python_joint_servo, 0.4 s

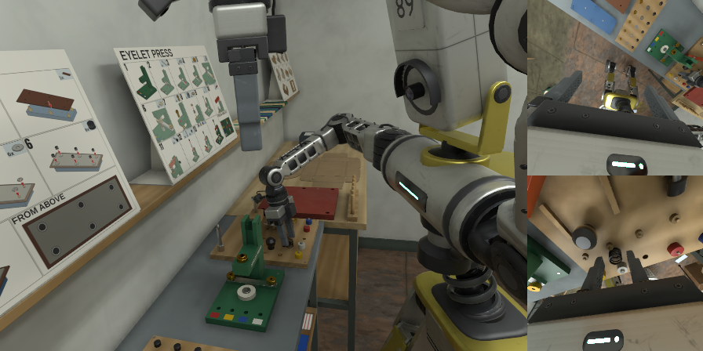R joints 91 85 -112 113 92 -77 56, 301 -382 869, -18 11 -98, -50 -87 0, 40. L joints 161 18 -131 69 -27 109 -143, 376 147 1347, 0 0 -100, 0 -100 0, 110. Torso joints 425. Base. Camera 369 530 1429, -1 -94 -35, -100 4 -8
right.servo_j([1.591, 1.491, -1.959, 1.972, 1.607, -1.344, 0.976])
right.gripper.move(0.040)
left.servo_j([2.810, 0.311, -2.286, 1.211, -0.479, 1.898, -2.502])
left.gripper.move(0.110)
torso.move(0.425)
base.move(0.000, 0.000, 0.000)

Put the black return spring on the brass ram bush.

right.servo_j([1.568, 1.486, -1.971, 1.970, 1.594, -1.312, 0.979])
